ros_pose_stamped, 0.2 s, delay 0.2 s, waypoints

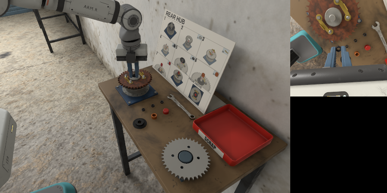R 682 60 147, 0 1 -100, 91 -41 0, 12. Base. Camera 498 -594 605, 25 72 -65, 93 -36 -4
pose: {position: {x: 0.6818, y: 0.0601, z: 0.1471}, orientation: {x: -0.840, y: -0.542, z: -0.002, w: 0.003}}
gripper: {position: 0.0123}
base: {forward: 0.0000, left: 0.0000, turn_left: 0.000}

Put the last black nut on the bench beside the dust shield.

pose: {position: {x: 0.6629, y: 0.0207, z: 0.1200}, orientation: {x: -0.729, y: -0.684, z: -0.001, w: 0.003}}
gripper: {position: 0.0092}
